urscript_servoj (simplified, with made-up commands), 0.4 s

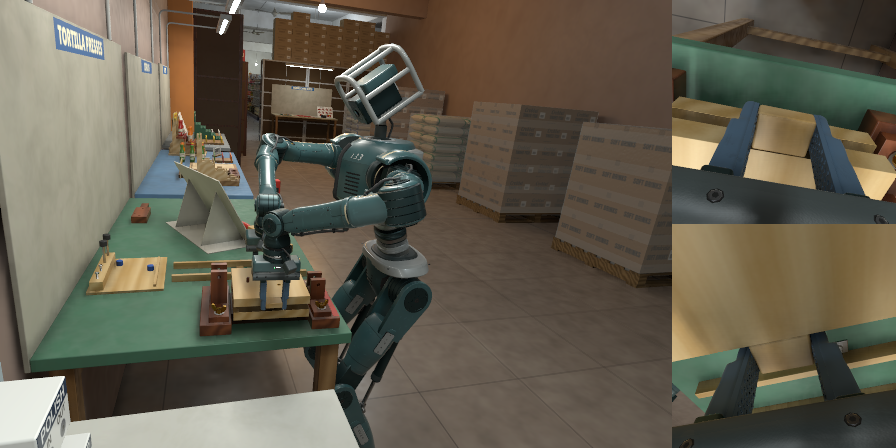R joints 98 -15 -115 74 -75 81 -4, 387 90 885, -2 -25 -97, 100 -4 -1, 40. L joints 104 68 -122 115 -93 70 134, 395 316 884, 1 -1 -100, 100 -4 1, 40. Torso joints 393. Base. Camera 563 1265 1387, -30 -91 -29, -95 29 8
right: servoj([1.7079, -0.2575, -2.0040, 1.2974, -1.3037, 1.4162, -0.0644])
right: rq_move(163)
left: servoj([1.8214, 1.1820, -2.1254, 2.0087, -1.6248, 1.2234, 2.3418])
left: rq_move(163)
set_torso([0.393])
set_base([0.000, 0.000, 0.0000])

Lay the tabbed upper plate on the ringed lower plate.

right: servoj([1.6778, -0.2616, -2.0257, 1.2814, -1.3238, 1.3947, -0.0676])
right: rq_move(183)
left: servoj([1.7854, 1.1655, -2.1319, 1.9897, -1.6473, 1.1891, 2.3376])
left: rq_move(184)
